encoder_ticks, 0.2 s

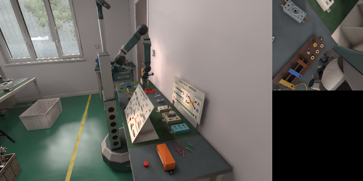R joints 19 35 145 16 80, 272 -34 937, -11 66 -74, -28 -74 -62, 8, tips 18 30 107, 18 64 108, 6 44 75. Torso joints 780. Base. Camera -171 -1275 1491, 26 88 -40, 95 -30 -4
2260,2445,3692,2232,2961,8,18,30,107,18,64,108,6,44,75,780,0,0,2048

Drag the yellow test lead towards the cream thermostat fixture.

2138,2491,3677,2310,3169,9,18,30,106,18,64,107,6,44,75,780,0,0,2048
